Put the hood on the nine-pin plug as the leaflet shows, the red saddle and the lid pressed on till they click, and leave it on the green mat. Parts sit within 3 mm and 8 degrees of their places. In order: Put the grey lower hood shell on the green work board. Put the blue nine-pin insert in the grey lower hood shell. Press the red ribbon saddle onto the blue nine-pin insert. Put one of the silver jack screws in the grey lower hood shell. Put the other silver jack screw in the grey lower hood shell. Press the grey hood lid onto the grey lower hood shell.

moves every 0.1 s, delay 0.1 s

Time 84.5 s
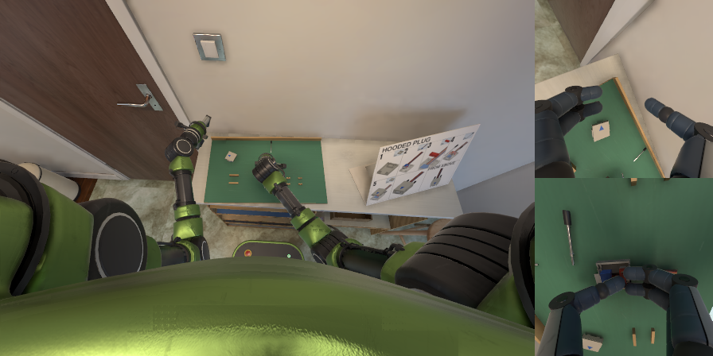C567 R496720349499600507499507400000t500493628i512508630m488508630e545654257 L428688384493581558549452573053t500535633i512465634m488465634e443655255

Rt500498500i500502500m500502500
Rt500497500i500503500m500503500
Rt500495500i500505500m500505500
Rt500494501i500505500m500504500
Rt500494501m500503500
Rm500502501
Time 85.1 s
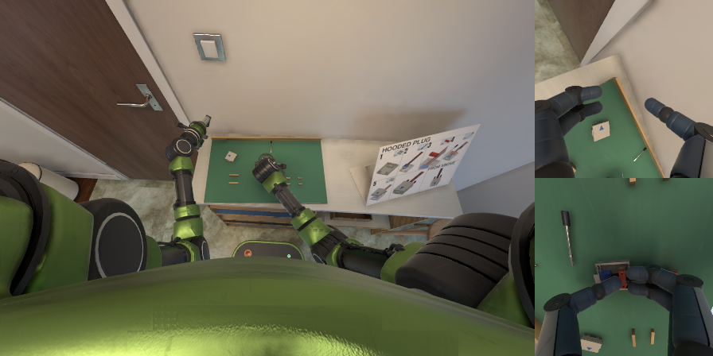C567 R496721349499600506499506400007t500488628i512512630m488512630e545654257 L428688384493581558549452573053t500535633i512465634m488465634e443655255

R500497500t500498501 L510501497499506504500t500492497i500509497m500509497
R500494500t500500501 L527505494498518511500t500488497i500512497m500512497
R500490500 L546510491497531519500i500511497m500511497
R501487499 L559513489497543524500t500490499i500511499m500511499
R504483497506502504500 L566514487498550526500t500494500i500505500m500505500
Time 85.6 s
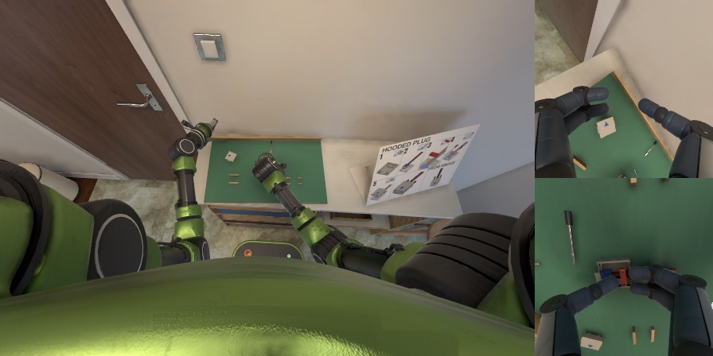C567 R496719349499600507498507400013t500484629i512514630m488514631e546654257 L436689383494582557566460564033t500525630i512476631m488476631e443655255

R510477495515505509500 L569516485500554526500t500494500i500505500m500505500
R520474492524510514500 L570517484501555526500t500499500i500501500m500501500
R532473489529515518500 L571518485501556526500t500498498i500502499m500502499
R544476485527520520500 L570519486502556526500t500499499i500501500m500501500
R554480484522524520500 L567520488502556525500t500497499i500502499m500502499
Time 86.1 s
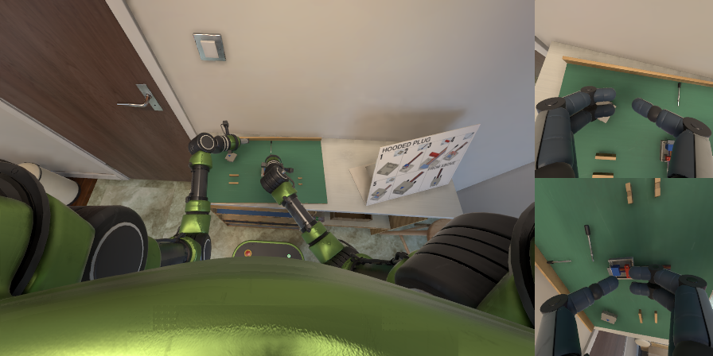C567 R502710348488595530486528405012t500485629i512514630m488514631e555655243 L465697377505582557600496496019t500518629i512482630m488482631e444655259

R560485483514528517500 L563520489502556525500
R564489484506532514500 L558519490500555526500
R566492484501535512500 L554517489497554527500t500500501i500500501m500500501
R566494483498536510500 L549514487492553528500t500499500i500501500m500501500
R567496483497535507500 L544514485487552528500t500500501i500500501m500500501
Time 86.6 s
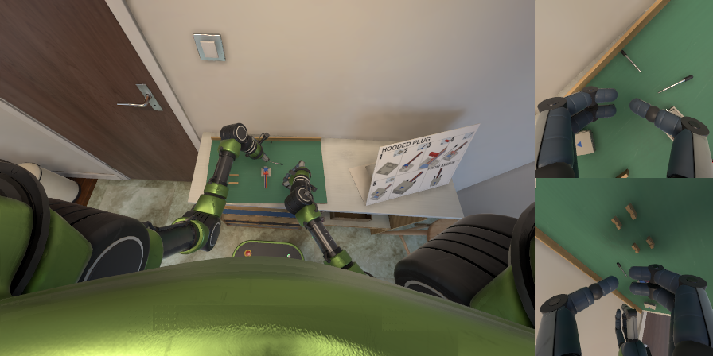C567 R527703342484583554442536427012t500485629i512514630m488514631e565652224 L492706373517585549559531425015t500516629i512484630m488484630e450652275

R567498482496532504500 L540515484482551527500t500498500i500501500m500501500
R561500484497527503500 L532516485481545524500t500501500
R551502486498520502500 L521515488482535519500t500501500i500501500m500501500
R535501491500513502500 L510512491487522513500
R518500494 L502506495492511507500
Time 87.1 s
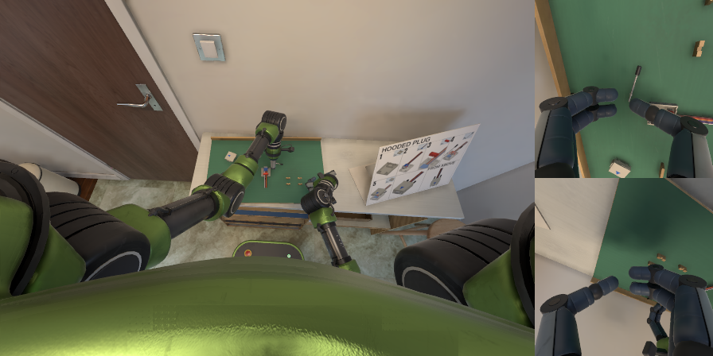C567 R554703335501585553414527458012t500485629i512514630m488514631e562650215 L507713366507598518484519403014t500516629i512484630m488484630e467639298

R506500497 L499502497
hold
L499500499
hold
hold
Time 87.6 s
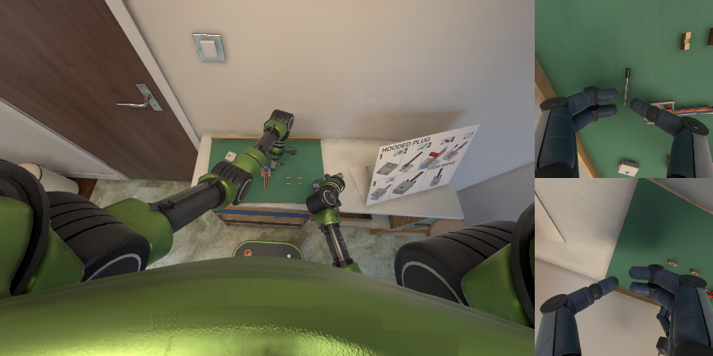C567 R559703334503584554411527463012t500485629i512514630m488514631e561650214 L508715365502599510473510404014t500516629i512485630m488485630e472634303

hold
hold
R498499499
hold
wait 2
L499506499
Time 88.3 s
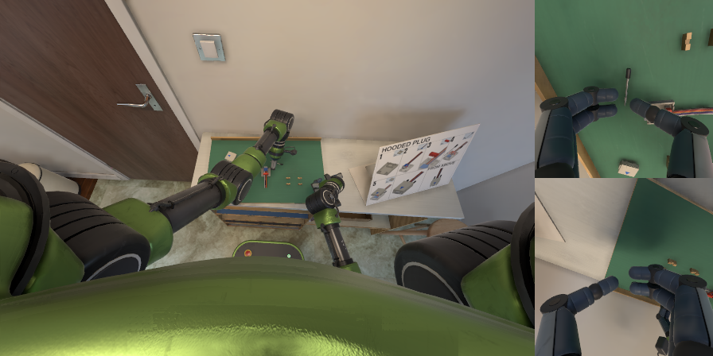C567 R558703334503584554411527463012t500485629i512514630m488514631e561650214 L508715365502599510474510404014t500516629i512485630m488485630e472634303

L499513499
L499517499500500499500
L499516499
L499512499
L499508499
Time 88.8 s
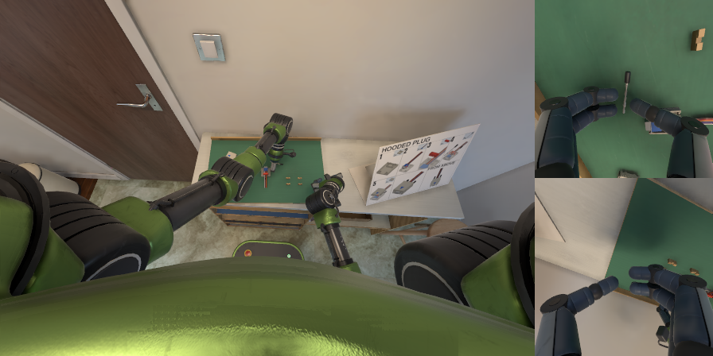C567 R558703334503584554411527463012t500485629i512514630m488514631e561650214 L508721365503599510474510404014t500516629i512485630m488485630e473632305

L499505499
L499503499
hold
hold
Lt500500501
hold
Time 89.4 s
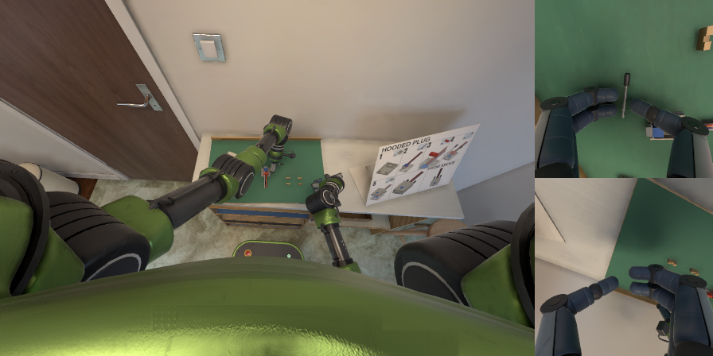C567 R558703334503584554411527463012t500485629i512514630m488514631e561650214 L508723365503599510474511404014t500516629i512485630m488485630e473631307

hold
Lt500496500i500505500m500505500
hold
Lt500496500i500505500m500505500
Lt500496501i500505500m500505500
Lt500496501i500505500m500505500
Lt500496500i500505500m500505500
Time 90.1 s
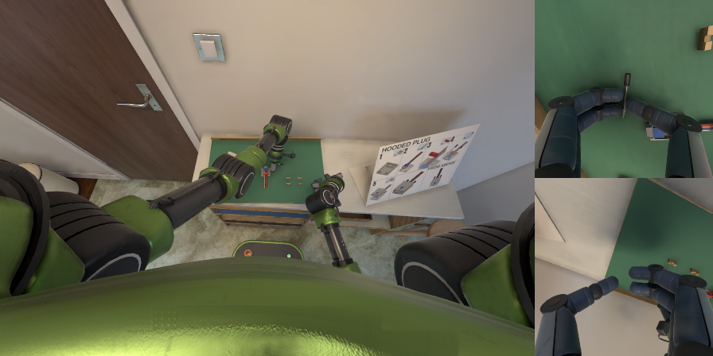C567 R558703334503584554411527463012t500485629i512514630m488514631e561650214 L508723365503599510474511404001t500510629i512491631m488491631e473631307

L499500499t500499500i500501500m500501500
Lt500497499i500502499m500502499
Lt500497498i500502498m500502498
hold
Li500503499m500503499
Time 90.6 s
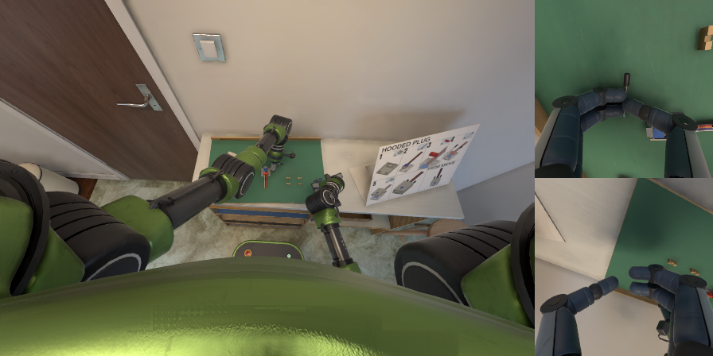C567 R558703334503584554411527463012t500485629i512514630m488514631e561650214 L508723365503599510474511404000t500506628i512494630m488494630e473631307

Lt500498499
L499499499t500497499
L499496499i500503498m500503498
L499492498
L500483499
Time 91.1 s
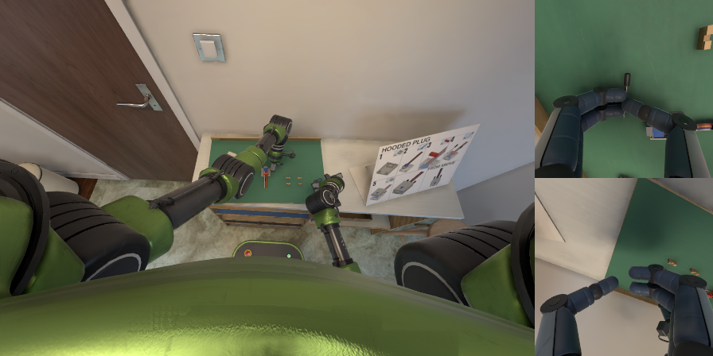C567 R558703334503584554411527463012t500485629i512514630m488514631e561650214 L508723365503599510474511404000t500506628i512494631m488494631e473631307

L500477499
L500480499501500500500
L499488498502501499500
L499495499504501498500
L499496499506502497500
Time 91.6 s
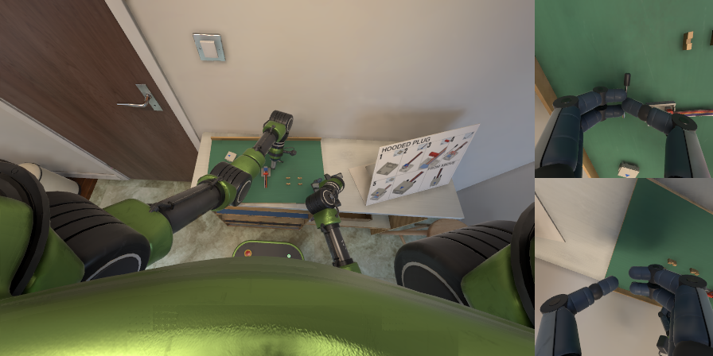C567 R558703334503584554411527463012t500485629i512514630m488514631e561650214 L508716365504599512473512404000t500506628i512494631m488494631e471635303

L498496498508503496500
L498496497510503495500
L498496497510503495500
L499496498511504495500
L499495498511504495500
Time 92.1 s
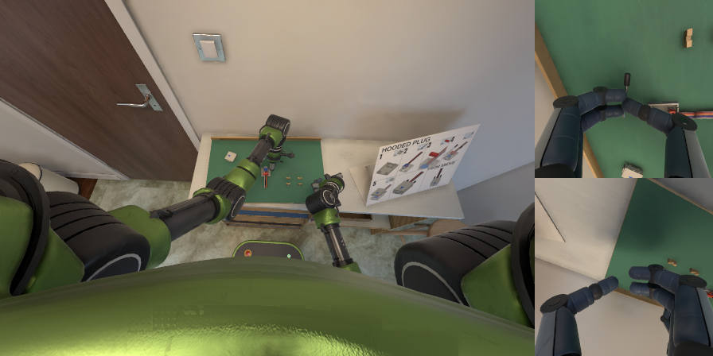C567 R558703334503584554411527463012t500485629i512514630m488514631e561650214 L508714365511597524471526408000t500506628i512494631m488494631e467642294

L499496498511504495500
L498496497511504495500
L498496497511505495500
L498495497511505496500
L498495497511506496500
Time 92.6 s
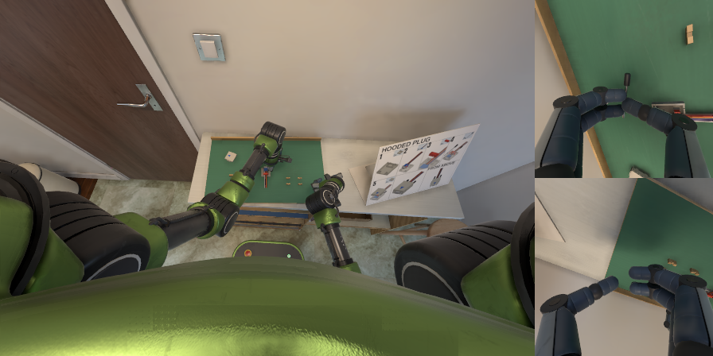C567 R558703334503584554411527463012t500485629i512514630m488514631e561650214 L508713364520591538467542416000t500506628i512494631m488494631e461647284

L498496497511506497500
L498496497512506497500
L498496496512506498500
L497495495512506498500
L497495495512507498500
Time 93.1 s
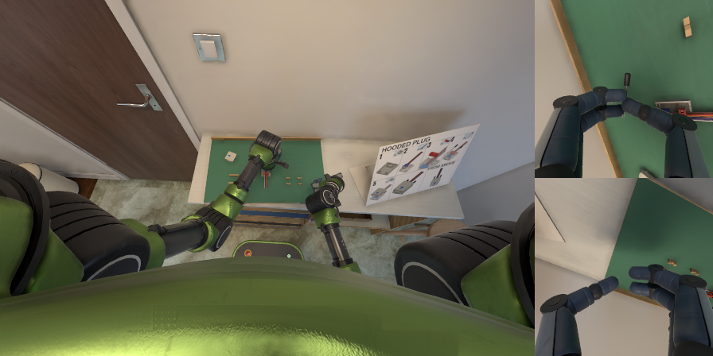C567 R558703334503584554411527463012t500485629i512514630m488514631e561650214 L507711364527582550462557427000t500506628i512494631m488494631e457651274

L497494495513508499500
L496494493515511502500
L495494491516514505500
L492494487516519511500
L490495483515523518500
